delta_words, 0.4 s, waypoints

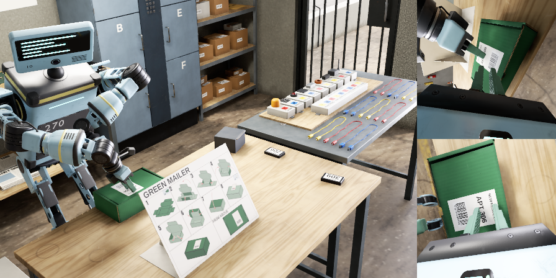R -350 928 1522, 30 91 29, 72 -2 -70, 28. L -425 883 1601, 59 60 -55, -44 80 41, 14. Base. Camera 1021, -2 44 90, 100 5 0

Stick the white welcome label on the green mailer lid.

R left 19 up 7 away 18 tipleft 1 open 1 L right 23 up 53 away 41 tipaway 5 tipleft 5 open 33 B500500500
